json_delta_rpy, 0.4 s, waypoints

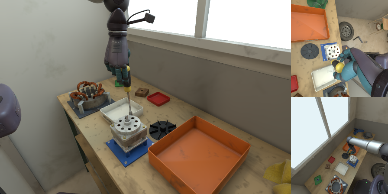R 506 -159 1125, 29 38 -88, -63 -61 -47, 44, tips 15 18 124, 24 76 126, 6 77 126, -10 40 66, -21 39 60. Base. Camera 221 -652 1360, 51 69 -51, 78 -62 -5

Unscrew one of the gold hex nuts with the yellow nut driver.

{"arm": {"position": {"x": -1.9, "y": 1.9, "z": -4.9}, "rotation": {"roll": 0.0, "pitch": 0.2, "yaw": -57.8}, "grip": 0.45, "thumb": {"thumb_x": -0.4, "thumb_y": 0.3, "thumb_z": 0.8}, "index": {"index_x": 0.0, "index_y": 0.1, "index_z": 0.0}, "middle": {"middle_x": 0.0, "middle_y": 0.1, "middle_z": 0.0}, "ring": {"ring_x": -0.1, "ring_y": 0.0, "ring_z": -0.5}, "little": {"little_x": -0.2, "little_y": 0.5, "little_z": -0.3}}}
